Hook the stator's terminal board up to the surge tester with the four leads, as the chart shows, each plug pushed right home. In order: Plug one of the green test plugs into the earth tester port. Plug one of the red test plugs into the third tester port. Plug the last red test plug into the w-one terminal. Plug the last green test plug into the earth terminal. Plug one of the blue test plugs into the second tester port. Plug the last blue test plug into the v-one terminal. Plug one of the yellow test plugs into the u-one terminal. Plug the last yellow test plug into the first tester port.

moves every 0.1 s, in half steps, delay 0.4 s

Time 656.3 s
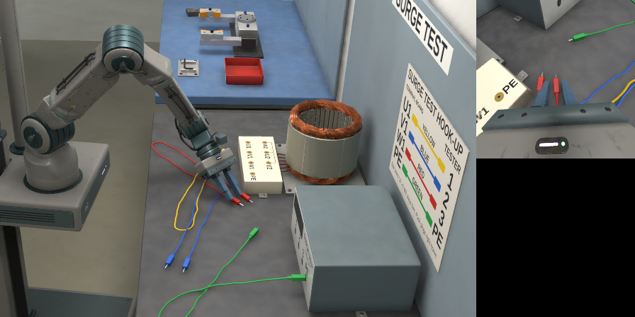C531 R510774654553569451432500427024e439664647

hold
hold
R500506500502500501476
hold
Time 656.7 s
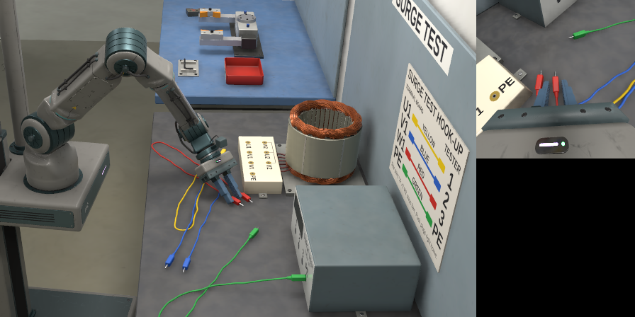C531 R510775654553569451432500427024e440665647

R501506502
hold
hold
hold
R503492497501498502500
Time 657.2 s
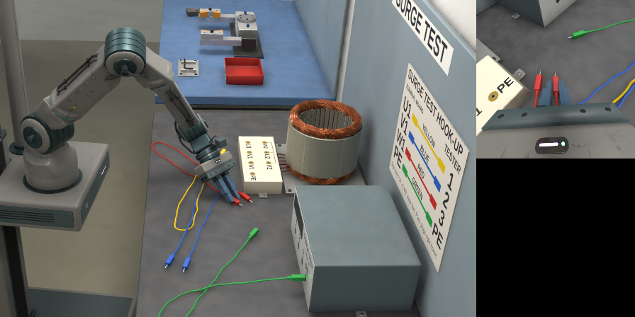C531 R510775654553569451432500427012e439665647

R505478488502494501500
R509458464502488499500e454470481
R515446440500480500500e437464473
R524448413500472500500
R529458393499468498500
